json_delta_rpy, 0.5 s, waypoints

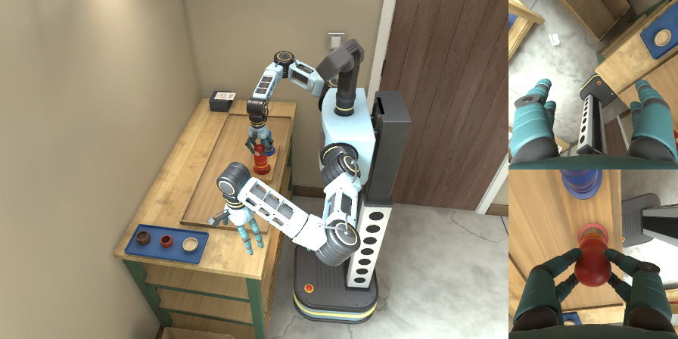R 375 -119 167, 0 0 -100, -97 25 0, 30, tips 19 -23 131, 19 23 130, -19 23 130, -19 -23 131. L 363 432 310, 0 0 -100, 67 -74 0, 112, tips 19 66 131, 19 -66 131, -19 -66 131, -19 66 131. Base. Camera 198 1040 1139, 13 -72 -68, -99 -11 -7

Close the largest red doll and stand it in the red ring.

{"right": {"position": {"x": -2.2, "y": -9.8, "z": -8.3}, "grip": 0.13, "thumb": {"thumb_x": -1.0, "thumb_y": 11.6, "thumb_z": -3.1}, "index": {"index_x": 1.0, "index_y": -18.5, "index_z": -6.5}, "middle": {"middle_x": 1.0, "middle_y": -19.4, "middle_z": -6.9}, "ring": {"ring_x": 1.0, "ring_y": 19.7, "ring_z": -7.0}}, "left": {"position": {"x": 0.0, "y": 0.1, "z": 0.0}}, "base": {"forward": 0.1, "left": 0.2, "turn_left": 0.0}}
